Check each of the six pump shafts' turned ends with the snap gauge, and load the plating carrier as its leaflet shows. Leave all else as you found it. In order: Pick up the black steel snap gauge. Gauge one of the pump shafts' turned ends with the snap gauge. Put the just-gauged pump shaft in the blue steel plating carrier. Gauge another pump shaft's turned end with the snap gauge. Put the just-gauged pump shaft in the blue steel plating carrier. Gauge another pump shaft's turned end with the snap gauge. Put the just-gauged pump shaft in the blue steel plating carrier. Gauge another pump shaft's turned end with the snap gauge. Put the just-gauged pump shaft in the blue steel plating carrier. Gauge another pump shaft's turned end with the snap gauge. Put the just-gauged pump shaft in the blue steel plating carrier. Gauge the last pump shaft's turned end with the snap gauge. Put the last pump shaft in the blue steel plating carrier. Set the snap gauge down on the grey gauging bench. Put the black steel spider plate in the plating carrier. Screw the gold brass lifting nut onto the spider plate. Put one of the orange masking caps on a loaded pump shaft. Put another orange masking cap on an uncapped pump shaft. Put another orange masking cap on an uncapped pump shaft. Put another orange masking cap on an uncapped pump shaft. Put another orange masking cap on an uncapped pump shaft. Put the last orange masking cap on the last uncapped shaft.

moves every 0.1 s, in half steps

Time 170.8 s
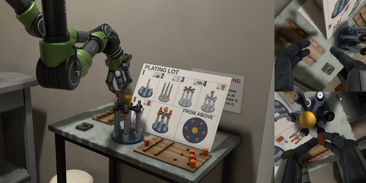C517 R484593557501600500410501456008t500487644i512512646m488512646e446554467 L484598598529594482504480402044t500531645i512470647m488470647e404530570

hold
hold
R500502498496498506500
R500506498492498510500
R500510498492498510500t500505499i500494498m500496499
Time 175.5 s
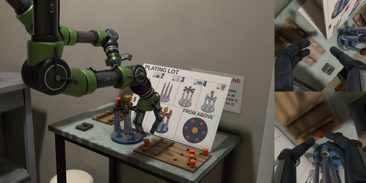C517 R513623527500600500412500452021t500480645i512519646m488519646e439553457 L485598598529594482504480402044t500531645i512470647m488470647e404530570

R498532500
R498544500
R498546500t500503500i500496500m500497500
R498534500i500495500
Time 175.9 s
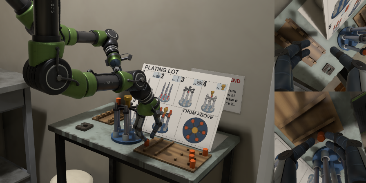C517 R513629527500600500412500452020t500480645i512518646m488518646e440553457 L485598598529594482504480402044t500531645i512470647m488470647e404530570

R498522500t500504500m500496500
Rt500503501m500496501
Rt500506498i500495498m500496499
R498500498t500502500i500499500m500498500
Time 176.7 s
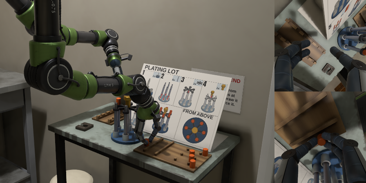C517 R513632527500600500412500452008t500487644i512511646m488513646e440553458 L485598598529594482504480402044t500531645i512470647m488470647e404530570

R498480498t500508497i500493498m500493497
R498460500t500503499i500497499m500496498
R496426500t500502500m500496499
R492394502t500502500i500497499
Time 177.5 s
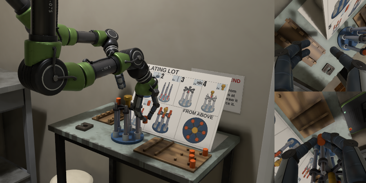C517 R510606528501600500412501452010t500486645i512512646m488514646e437553454 L485598598529594482504480402044t500531645i512470647m488470647e404530570

R417404529500496502500t500501499i500499500m500499499
R409436534500496502500m500499500
R419464537500496502500t500501500m500498500
R437482532t500504499i500497499m500496499
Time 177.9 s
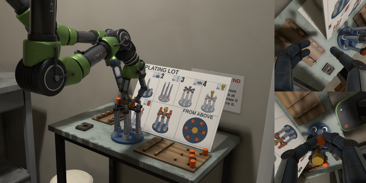C517 R497593533500600500414500450011t500485645i512512647m488514647e438553451 L485598598529594482504480402044t500531645i512470647m488470647e404530570

R461494523t500505498m500495498
Rt500503499m500497499
Rt500502499i500498499m500498499
hold
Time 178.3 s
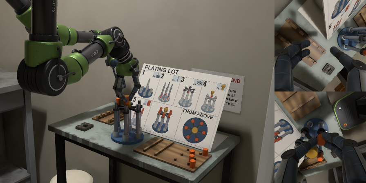C517 R493593536500600500414500449010t500486645i512512646m488514646e439553451 L485598599529594482504480402044t500531645i512470647m488470647e404530570

R496498498i500499499
Rm500497499
R496500498i500498499
R498506498498500504500t500504499i500497499m500496499
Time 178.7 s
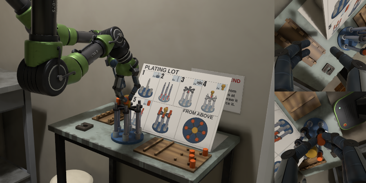C517 R492593536500600500414500449010t500486645i512512646m488514646e439553451 L485598598529594482504480402044t500531645i512470647m488470647e404530570

R498514498496498506500
R500520498
R498528498
R498532500t500503499
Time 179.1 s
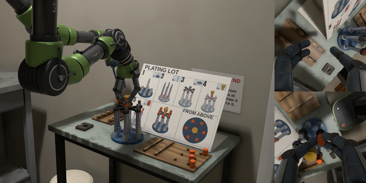C517 R492596536497600498414497448009t500486645i512512646m488514646e439553452 L485598599529594482504480402044t500531645i512470647m488470647e404530570

R498534498i500498500
R498526498t500502500m500497499
hold
Ri500499499m500498499
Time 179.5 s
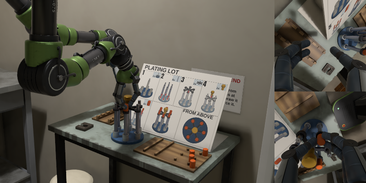C517 R492600536497600498414497448010t500485645i512512646m488514646e439553451 L485598598529594482504480402044t500531645i512470647m488470647e404530570

Rt500502499
hold
Rt500501499m500499499
Ri500499500m500499500
Rt500501500i500500501
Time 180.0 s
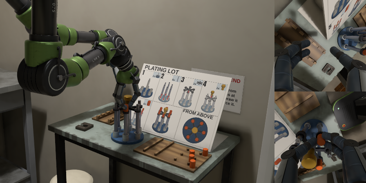C517 R492600536497600498414497448011t500485645i512512646m488514646e439553451 L485598598529594482504480402044t500531645i512470647m488470647e404530570

R498496500t500499500i500501500m500501500
Rt500498501i500502500m500502500
R498492500t500496500i500504500m500504500
R498480498t500496500i500504500m500504500
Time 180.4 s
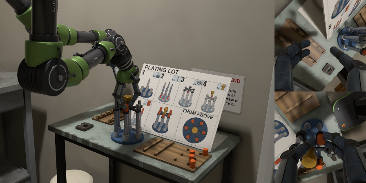C517 R492600536497600498414497448016t500482646i512515646m488517647e439553452 L485598598529594482504480402044t500531645i512470647m488470647e404530570

R498466498i500504500
R504462494500502500500i500503500
R514464489500504500500
R539472471500512500500
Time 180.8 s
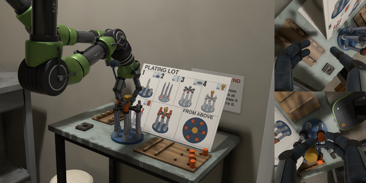C517 R494595535497600499414497449021t500480645i512518646m488519647e439553452 L485598598529594482504480402044t500531645i512470647m488470647e404530570

R568478453500518498500i500501500
R601488432500526498500
R625498419500532498500
R639514413500534498500
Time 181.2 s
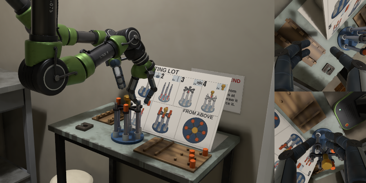C517 R509593525497600499408497462021t500480645i512519646m488519647e438553454 L485598598529594482504480402044t500531645i512470647m488470647e404530570

R645530414500534496500
R647550420500534496500
R643566423498534496500
R637584431498534496500
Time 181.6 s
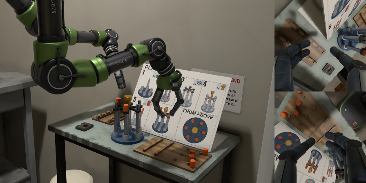C517 R532601513498600500402498479021t500480645i512519646m488519647e443554461 L485598598529594482504480402044t500531645i512470647m488470647e404530570

R626598441498534496500
R610604452500534496500
R589600465500532496500
R563584476500524496500
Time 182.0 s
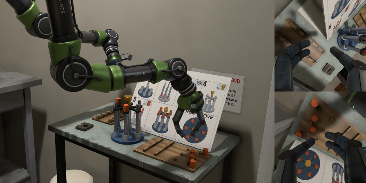C517 R549616506498600500400498497021t500480645i512519646m488519647e453553467 L485598598529594482504480402044t500531645i512470647m488470647e404530570

R541564488500516496500
R522540495
hold
R502506500500502498500
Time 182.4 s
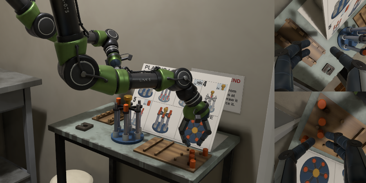C517 R553623505499600500400499502021t500480645i512519646m488519647e458552469 L485598598529594482504480402044t500531645i512470647m488470647e404530570

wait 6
R496498500
hold
hold
R498510502
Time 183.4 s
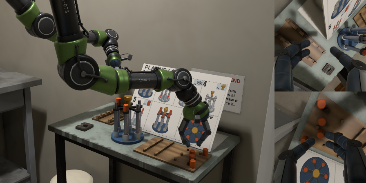C517 R553623505500600500400500502021t500480645i512519646m488519647e458552469 L485598598529594482504480402044t500531645i512470647m488470647e404530570

R498520502
R498530502
R498534502
R498534500
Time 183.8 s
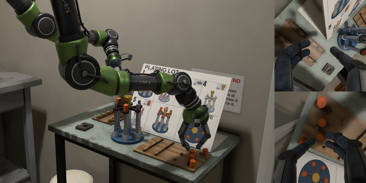C517 R553627506500600500400500502021t500480645i512519646m488519647e459552469 L485598598529594482504480402044t500531645i512470647m488470647e404530570

R498530500t500504500i500496500m500496500
R498522500t500505500i500495500m500495500
R498512500m500495500
R498506500t500507497i500495498m500495498
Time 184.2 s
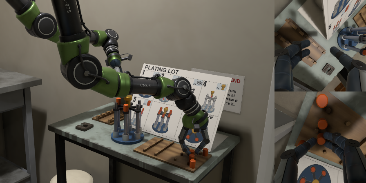C517 R553632506500600500400500502013t500484645i512515646m488515647e460552470 L485598598529594482504480402044t500531645i512470647m488470647e404530570

Rt500501500i500498500m500499500
Rt500504499i500497499m500497499
Rt500508497i500493498m500493498
R498498498498500500500t500513494i500490496m500490496
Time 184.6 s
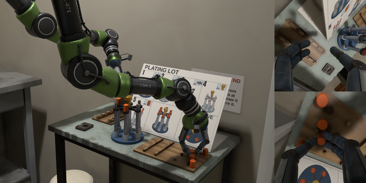C517 R553632506500600500400500502010t500486645i512514646m488513646e460552470 L485598598529594482504480402044t500531645i512470647m488470647e404530570

Rt500510496i500491497m500492497
Rt500508497i500492497m500493498
Rm500494498
R496496500t500507498
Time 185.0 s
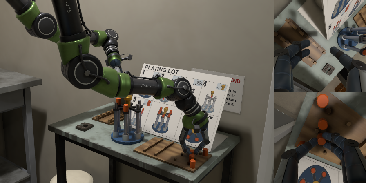C517 R553632506500600499400500502008t500487644i512513646m488512646e460552470 L485598598529594482504480402044t500531645i512470647m488470647e404530570

R496486500i500493498
R496472502t500506498m500495498
R492462510i500494498
R481452523500502500500t500505498i500495498m500496498
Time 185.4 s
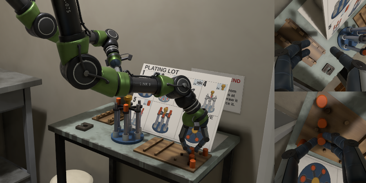C517 R553629506500600499400500502008t500487645i512513646m488512646e459552470 L485598598529594482504480402044t500531645i512470647m488470647e404530570

R462436545500508500500t500504499i500496499m500497499
R445416568500514500500t500503499m500498499
R427402585500520500500
R414396597500524500500
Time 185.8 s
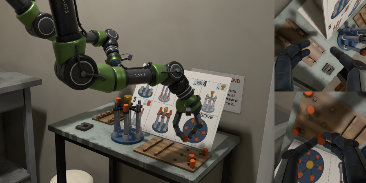C517 R546618515500600499400500508009t500486645i512514647m488513646e456553470 L485598598529594482504480402044t500531645i512470647m488470647e404530570

R404396602500524500500t500503499i500496498
R398398604500524502500
R392404606500524502500i500497499m500498500
R386408606500524502500i500496499
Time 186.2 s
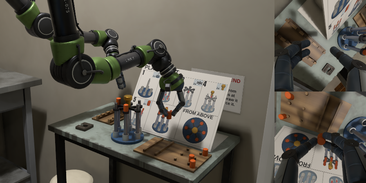C517 R531602531500600499402500521010t500486645i512513646m488513646e454553472 L485598598529594482504480402044t500531645i512470647m488470647e404530570

R380416605500526502500t500504498m500497499
R376426605500526502500t500504499
R372440603500524502500t500503499
R374456599500520502500m500498499
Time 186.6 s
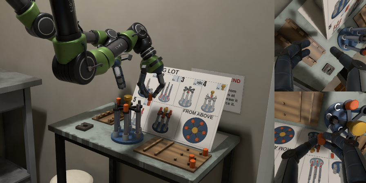C517 R513591547500600499406500533009t500486645i512513646m488513646e454552479 L485598598529594482504480402044t500531645i512470647m488470647e404530570

R385482586500514502500
R405504568i500497499
R434522545t500503499
R459530526
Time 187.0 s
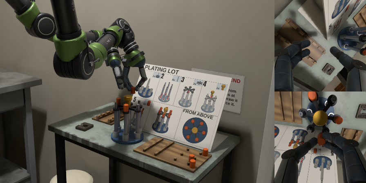C517 R498589559500600499408500539010t500486645i512513646m488513646e453550486 L484598599529594482504480402044t500531645i512470647m488470647e404530570

R480526511
hold
hold
hold
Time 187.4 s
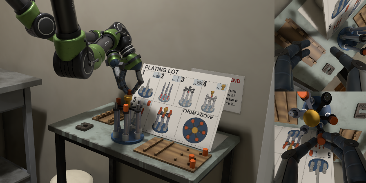C517 R495593561499600499408500539010t500486645i512513646m488513646e452550487 L485598598529594482504480402044t500531645i512470647m488470647e404530570

hold
R500504500500500502500
R502512500502500504500
R502520500
R502528498
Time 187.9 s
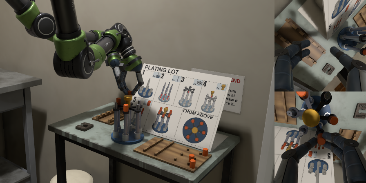C517 R495594561498600500408498539010t500486645i512513646m488513646e453550487 L484598599529594482504480402044t500531645i512470647m488470647e404530570

R500532498
R498534498500500500500
R498526498
hold
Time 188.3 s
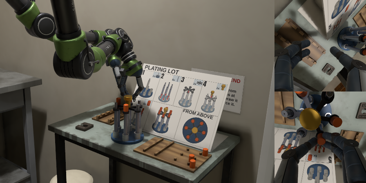C517 R496599561497600500408498539010t500486645i512513646m488513646e453550486 L485598598529594482504480402044t500531645i512470647m488470647e404530570

hold
hold
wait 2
R498498500t500502499i500498499m500499500
R498496500t500501500i500499500m500500501
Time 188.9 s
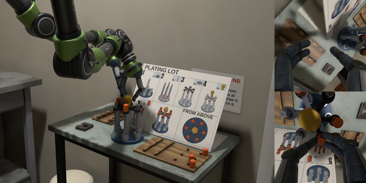C517 R496600561497600500408498539010t500486645i512514646m488513646e453550486 L485598599529594482504480402044t500531645i512470647m488470647e404530570

Rt500498500i500502500m500502500
R498492498t500497500i500503500m500503500
R498480498t500496500i500504500m500504500
R500462498
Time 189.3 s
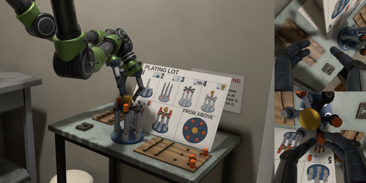C517 R496599561497600500408498539017t500482645i512517647m488516646e453550486 L485598599529594482504480402044t500531645i512470647m488470647e404530570

R504444494t500498500i500503500m500503500
R511432486t500498500
R527438465
R548452442m500501500
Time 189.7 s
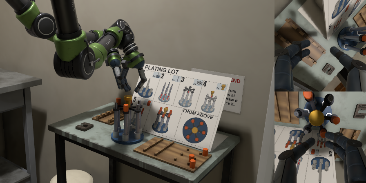C517 R498589558497600500408498539021t500480645i512519647m488518646e453550486 L484598599529594482504480402044t500531645i512470647m488470647e404530570

R573480413500504500500
R594506392500506498500
R605530378500508498500
R609548372498508498500
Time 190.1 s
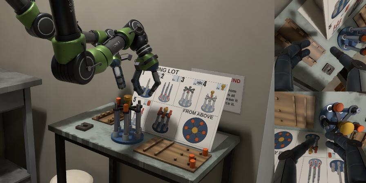C517 R512590542497600500409498542022t500480645i512519647m488519646e454552478 L485598598529594482504480402044t500531645i512470647m488470647e404530570

R607562372498508498500
R605572374498508498500
R601580376500508496500
R599584378500508496500
